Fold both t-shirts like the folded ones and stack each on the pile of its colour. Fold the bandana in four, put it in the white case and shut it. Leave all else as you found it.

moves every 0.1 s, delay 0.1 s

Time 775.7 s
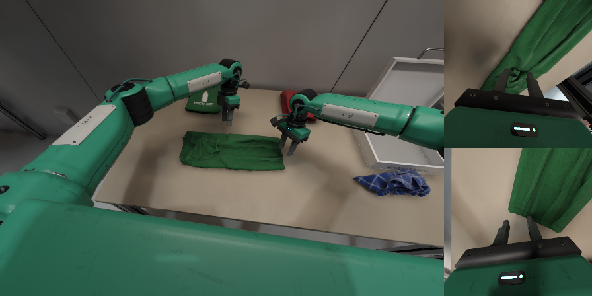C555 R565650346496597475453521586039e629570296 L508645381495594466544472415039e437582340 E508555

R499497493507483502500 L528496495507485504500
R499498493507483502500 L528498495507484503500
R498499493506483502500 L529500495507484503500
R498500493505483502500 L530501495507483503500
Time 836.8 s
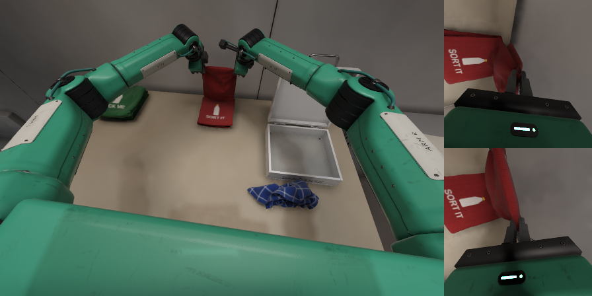C555 R516617432484580558516444582007e578568322 L482617435519582554506444583008e408576336 E508555

R498515476504500500500 L498516477504499499500e483509491
R498516476503500500500 L498516477504500499500
R498517477503500500500 L497516477503500500500
R498517477503500500500 L497517477503500500500
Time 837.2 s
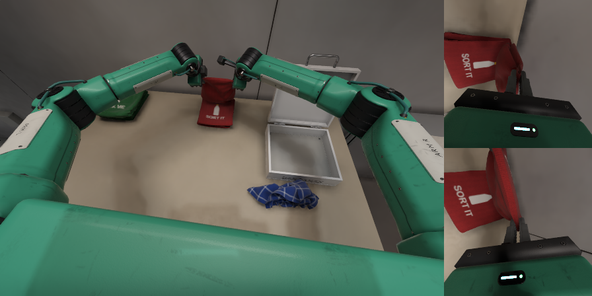C555 R515624422484577562516440578007e588573320 L480624426520578559504439579008e398580332 E508555

R499517478503500500500 L498518478503500500500
R498518478502501500500 L498519479
R498519479502501500500 L498519479502500500500
R498520479 L498519479502501500500
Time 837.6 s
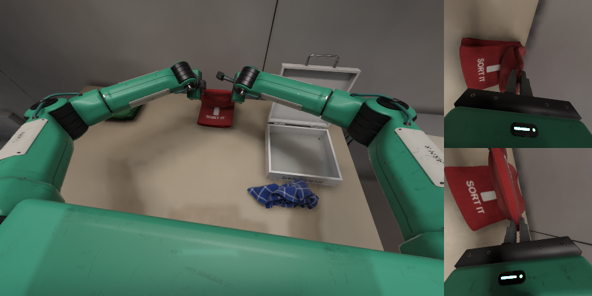C555 R514632413485574565517437576007e593578317 L479632417520576562504437577008e393585328 E508555

R498520480501500500500 L499520479502501501500
R498520480501500500500 L498520480502501502500e494509493
R498521480 L499521481501502501500e494508493
R498522481501500500500 L499521482501502501500e496510493
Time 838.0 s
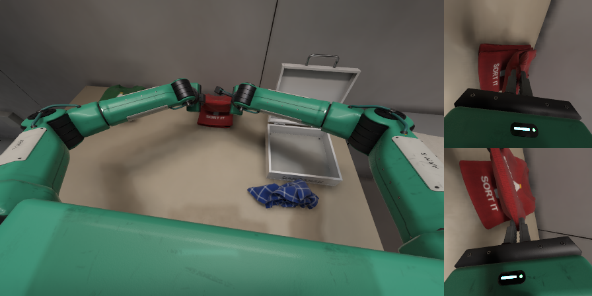C555 R513641405485573566517436575007e596583315 L478641408520575563506435575008e389590324 E508555

R498522483502500500500 L499522482501501501500e497512492
R498520484 L499520484502501501500e498511493
R499517486 L500517486e499510494
R500513489501500500500 L500513489e500508496
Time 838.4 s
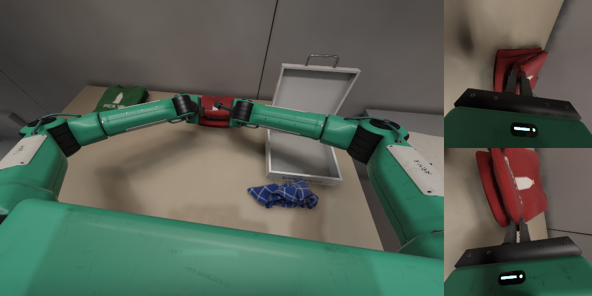C555 R512650398485572568517434574007e597590312 L477650402520574564508433574008e386594320 E508555

R500509493 L500509492501500500500
R500504496 L501503496
hold
L501499499
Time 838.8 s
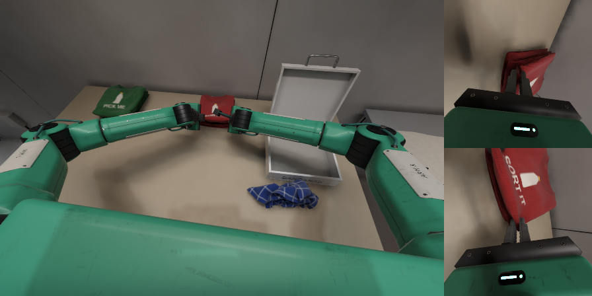C555 R511655395485572568517434573007e597593311 L477655399520573565508433573008e385597318 E508555

hold
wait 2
R501499499500500500519 L500499499500500500518
hold
hold
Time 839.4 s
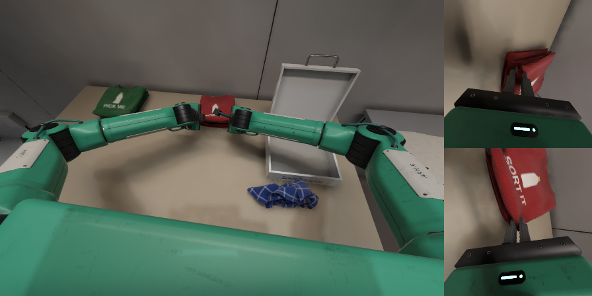C555 R511655395485572568517434573014e597593311 L477655399520573565508433574023e386597319 E508555

hold
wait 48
R500498498 L501498498500500500503
R500496494 L500495494
R500492490501500500505 L499491490
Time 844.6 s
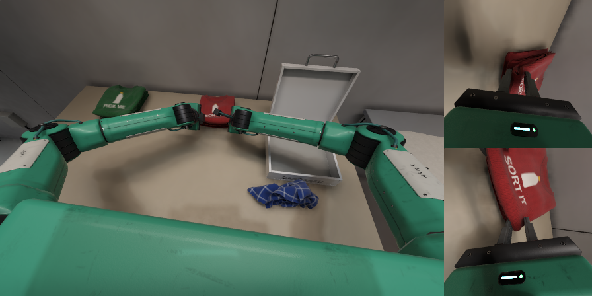C555 R511655395485572568517434573026e597593311 L477655399520573565508433574029e385597318 E508555

R499486485 L499487485
R498482482500500500500 L498483482500500501504
R499481481498500500500 L498480481499501501500
R500481481497500500504 L498479482497501501500e491487500
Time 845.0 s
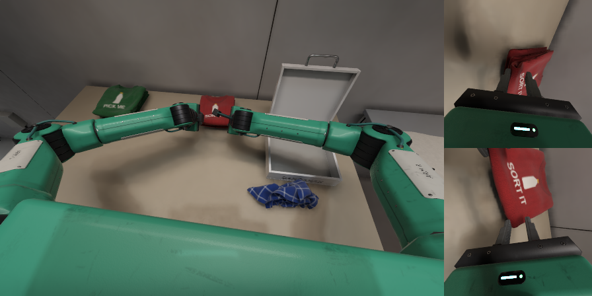C555 R510650389485571569517434573031e600592310 L476650393520574565509433574033e382595317 E508555

R501479482496500500500 L498480482496501501500e493485502
R502479483494499500500 L498479483495501502503
R503480485494499501500 L498480486494502502500
R503482488494499501500 L499482488494502501500
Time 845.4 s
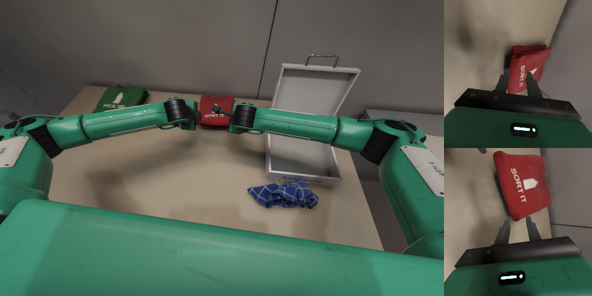C555 R511641382485575564516438577035e604587310 L475641386520577561511437577036e378590317 E508555

R503487490495499500500 L499487491495501501500
R502491493496500500500e502490502 L499491494496501501500
R501495496 L500495496
L500497498
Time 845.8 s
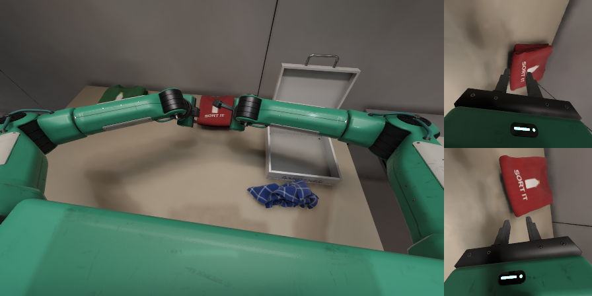C555 R511636378483580558516444581035e606582311 L474636382519582554514443581036e377586317 E508555

R501499499
hold
B499500500
B491500500
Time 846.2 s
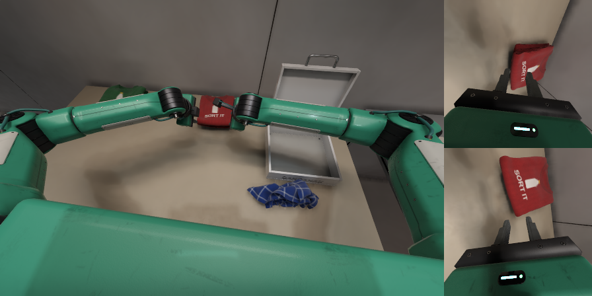C555 R512635378484580558516445582035e606582311 L474636382520582554514443581036e377586317 E508555

B476500500
B461500500
B450500500
B446500499
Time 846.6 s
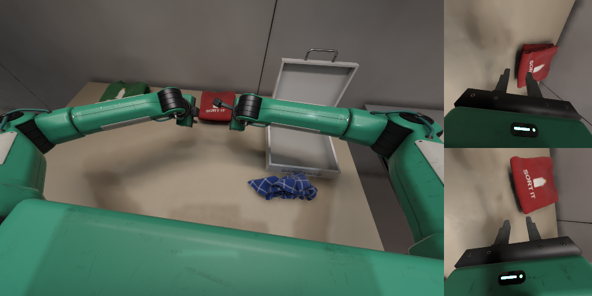C555 R511636377483580557516445582035e607581312 L474636381520582554514444581036e377585318 E508555

B449500499
B459500500
B474500500
hold
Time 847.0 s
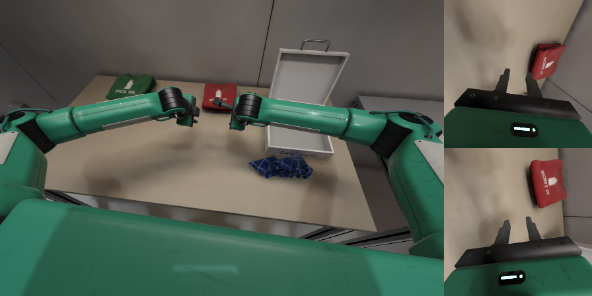C555 R512635379484580558516444581035e607582314 L474635383520582554514443581036e377586320 E508555

hold
hold
hold
hold
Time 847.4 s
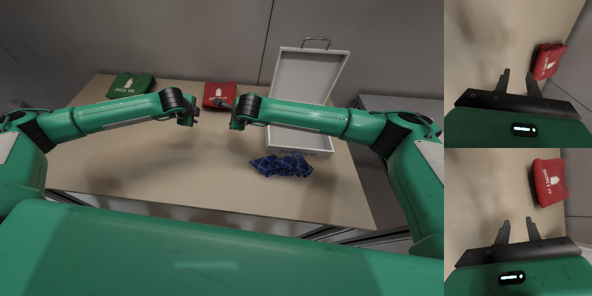C555 R512636378484580557516445582035e606582310 L474636382520582553514444581036e377586316 E508555

hold
hold
hold
hold
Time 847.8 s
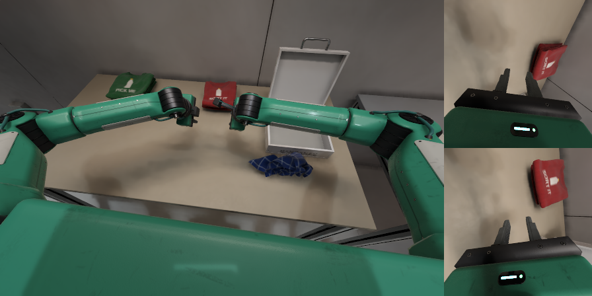C555 R512635378484580558516445582035e606582311 L474636382520582554514443581036e377586317 E508555

hold
R508495493498500500500 L506498495498501501500
R517492487495500499500 L513499491496503503500
R527489481493500499500 L521499487493505504500
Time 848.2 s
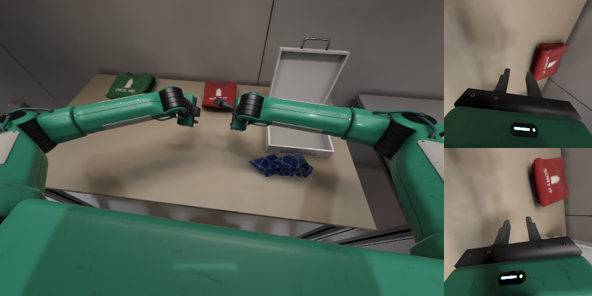C555 R514635376484581556516446583035e608581310 L475635381519583552515445582036e378586318 E508555

R534488475491499499500 L527499484491506505500
R538488472489499499500 L529498482491506505500
R539490472489499498500 L530499481491506505500e527497519
R538492473490499498500 L529499480491507505500
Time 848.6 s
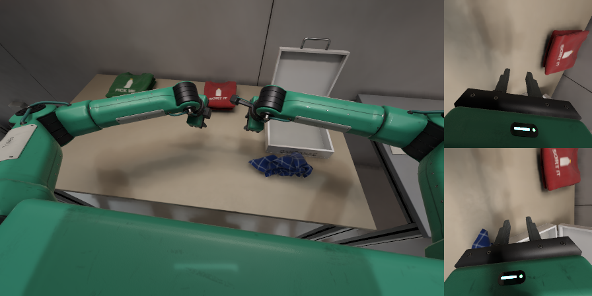C555 R527630366484588544515458589035e619576304 L486635375517590540526457586036e386586324 E508555

R538494472490499498500 L529499480491507504500
R539496472490500498500 L529500479491507504500
R540498473490500498500 L530499479492507504500
R540501474491500499500e526490474 L530500478493507504500
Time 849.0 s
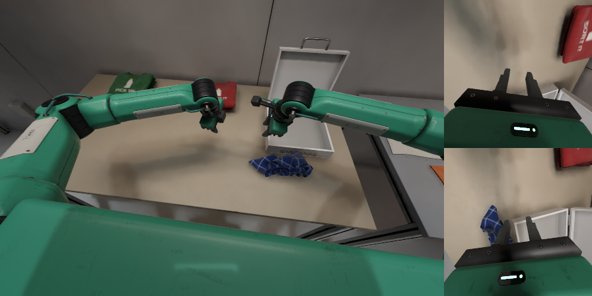C555 R543628355487594531513470595035e631572295 L498635366514595526538470588036e397585331 E508555

R540503473491499499500e524492473 L529503478493506503500
R539506473491499499500 L528506478493506503500
R538508474492500499500 L528508478493507503500
R538511476492500498500 L528510477493507502500
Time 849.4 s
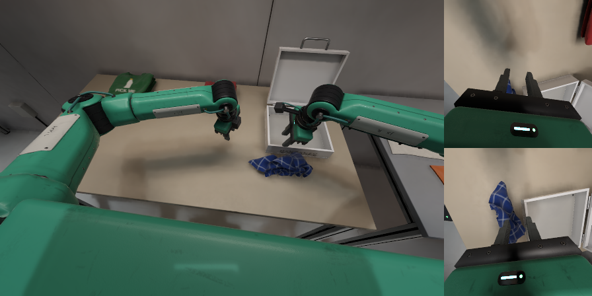C555 R560630344487597519512483598035e642569282 L510637357511598515547482586036e410586335 E508555

R538513476492500498500 L528511478494506502500
R537515476493500499500 L527513478495506502500e530506504
R536517477494499499500 L526513478495507502500
R532517480494499499500 L523512479495506502500
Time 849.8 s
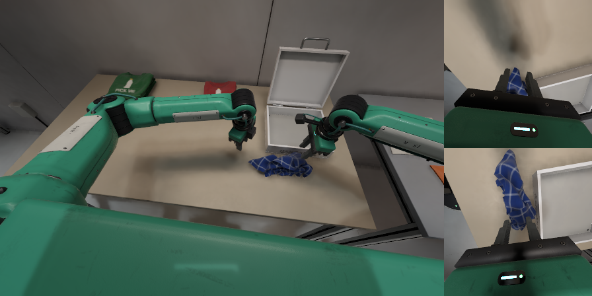C555 R576636334489599509512493599035e650569269 L522643348508600505556491582036e423589337 E508555

R527515483495500499500 L519511482496505501500
R520512487497500499500 L514510487497503500500
R513509491498500499500 L509506491498502500500
R506504495 L504502495
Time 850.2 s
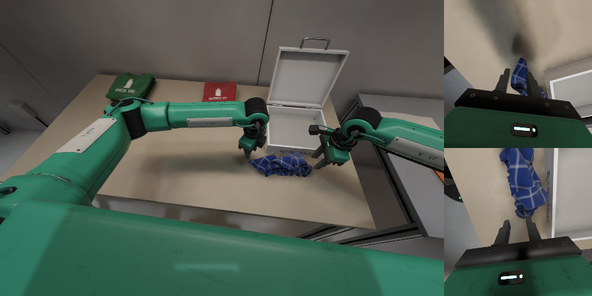C555 R587642327489599502511499599035e654569259 L530648341507600499561496579036e432592337 E508555

hold
L499499499
hold
L499499499
hold
R498498500
L498499499
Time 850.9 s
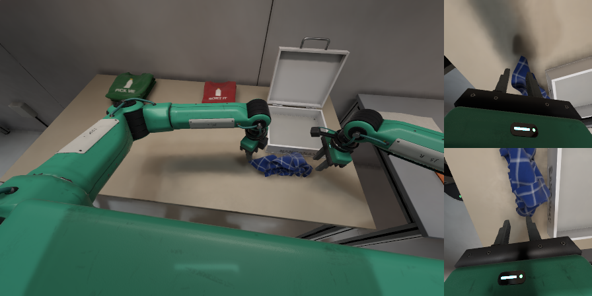C555 R588643326490599502511499599035e654569258 L530648340507600499562497579036e433593337 E508555

R498499499
hold
hold
hold
L500505501500497500505
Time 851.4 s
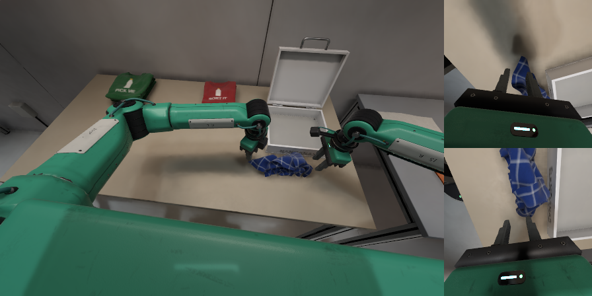C555 R587643327490599502511499599035e654569258 L530648340507600499562497579036e433593337 E508555

L502511502500494501512
L504518502500492502500
L505523503500490502500
L504527503500490502500
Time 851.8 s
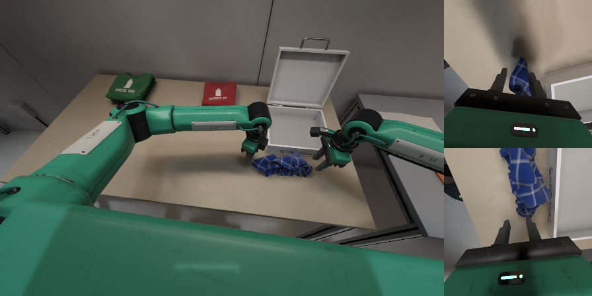C555 R587643327490599502511499599035e654569258 L531652341505600499556498583048e435595336 E508555

L502526502500493502500
L500524500501495502500
L500520500501496502503
L500515500501498502500
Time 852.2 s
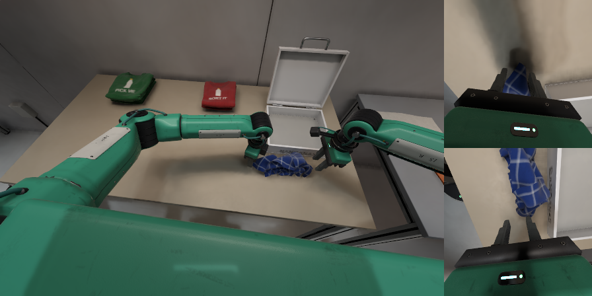C555 R587643327490599502511499599035e654569258 L533664342502600499546500589048e439600334 E508555

L499510499
L499505499
L499501500500500500500
hold
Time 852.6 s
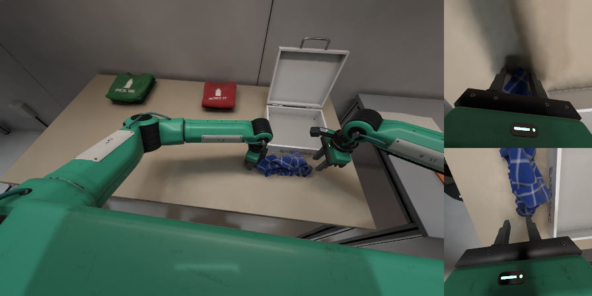C555 R587643327490599502511499599035e654569258 L533669342500600500545500590051e441602333 E508555

hold
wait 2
L499499499500500500489
L499500499500500500479
hold
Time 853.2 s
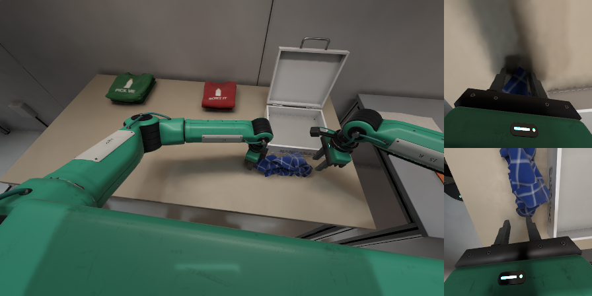C555 R587643327490599502511499599035e654569258 L533669343500600500545500590041e441602333 E508555

hold
hold
L499499499500500500490
hold
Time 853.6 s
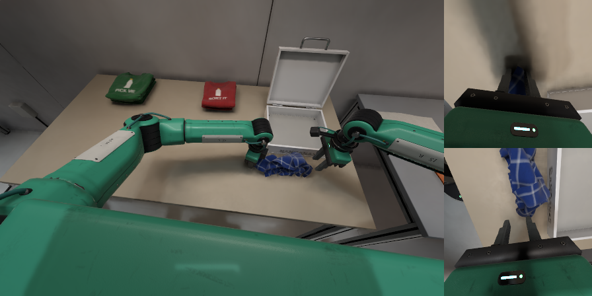C555 R587643327490599502511499599035e654569258 L533669343500600500545500590021e441602333 E508555

hold
hold
L499499499500500500490
hold
hold
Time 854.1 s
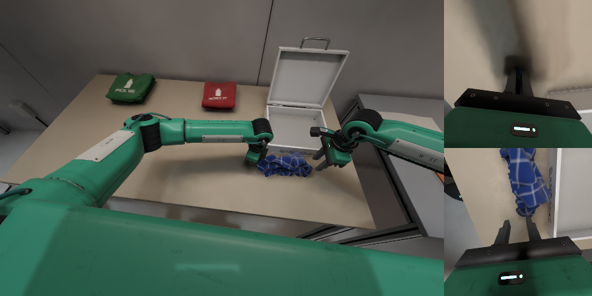C555 R587643327490599502511499599035e654569258 L533669343500600500545500590010e441602333 E508555

hold
L499499499500500500495
L499499499500500500495
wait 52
R499497500501500501500 L496490500500500499500
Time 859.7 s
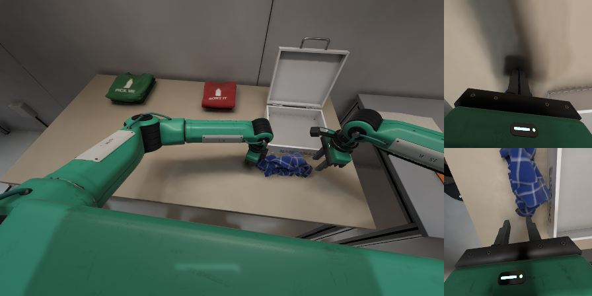C555 R587643327490599502511499599035e654569258 L533669342499600500545501590002e441602333 E508555

R499495500501500503503 L494479500500500498500
R499492500502499505500 L491467501500500496500
R499490500503499506500 L489459500500500496500
R499490500503499507500e504494490 L487455501500500496500
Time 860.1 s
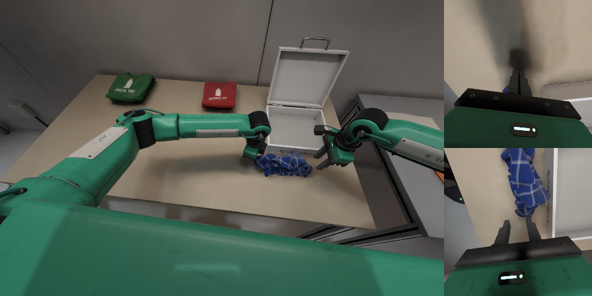C555 R587641327484599504510498599035e655569256 L530659343503600500544499590002e437600334 E508555

R500490500503499507500 L488455501499500495500
R499490501503499507500 L488455502499500495500
R498490501503499507500 L487454502500500495500e482479506
R498489501503499507500 L487455502501500495500
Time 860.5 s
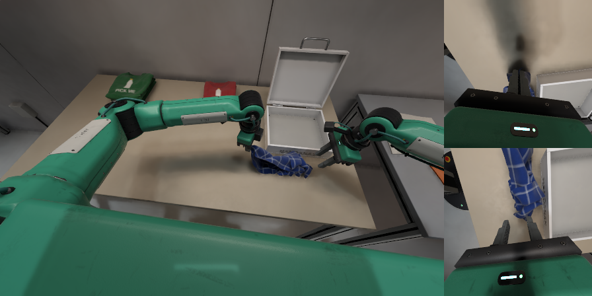C555 R587637328474596508510494599038e657567251 L526640344510599499544496590002e428593337 E508555

R499489501503500508500 L487455502501500495500
R498489501503500508500 L487455502502500495500
R497489501503499508503 L487455503503500495500
R496489502503499508500 L487455504504501495500
